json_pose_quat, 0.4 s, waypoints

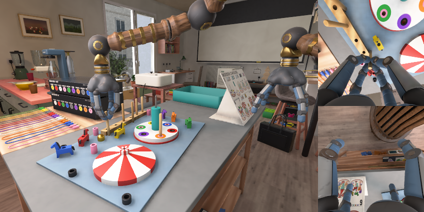R 408 11 130, 0 0 -100, 0 100 0, 195, tips 0 -110 179, 109 0 179, 0 109 179, -109 0 179. L 430 756 106, 0 0 -100, -23 -97 0, 9, tips 0 13 180, 16 0 179, 0 -16 180, -14 0 179. Base. Camera -259 548 346, 96 -3 -28, -3 -100 0
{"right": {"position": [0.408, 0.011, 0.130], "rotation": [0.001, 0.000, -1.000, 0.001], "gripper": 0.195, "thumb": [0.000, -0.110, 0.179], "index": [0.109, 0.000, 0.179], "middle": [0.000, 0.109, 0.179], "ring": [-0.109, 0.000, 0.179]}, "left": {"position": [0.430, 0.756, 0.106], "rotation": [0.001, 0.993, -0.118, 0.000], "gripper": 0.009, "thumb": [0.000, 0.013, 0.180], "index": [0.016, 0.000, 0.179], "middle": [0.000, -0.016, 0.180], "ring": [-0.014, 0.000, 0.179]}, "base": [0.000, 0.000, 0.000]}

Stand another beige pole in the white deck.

{"right": {"position": [0.408, 0.011, 0.131], "rotation": [0.000, -0.001, -1.000, 0.001]}, "left": {"position": [0.431, 0.756, 0.106], "rotation": [0.000, 0.993, -0.118, -0.003], "gripper": 0.000, "thumb": [0.000, 0.003, 0.174], "index": [0.002, 0.000, 0.172], "middle": [0.000, 0.000, 0.172], "ring": [0.000, 0.000, 0.172]}}
